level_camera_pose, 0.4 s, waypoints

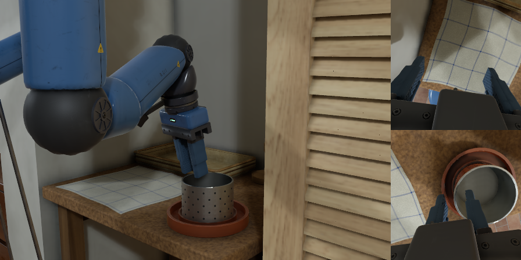R -5 235 829, 17 98 12, 61 -1 -79, 31. L -237 178 1016, 24 91 33, 81 0 -59, 94. Base. Camera 330, 0 19 98, 100 1 0
R499559457517598512561499421031 L441544504524591533581500441094 B500500500

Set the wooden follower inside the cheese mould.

R508549468519597514562499422059
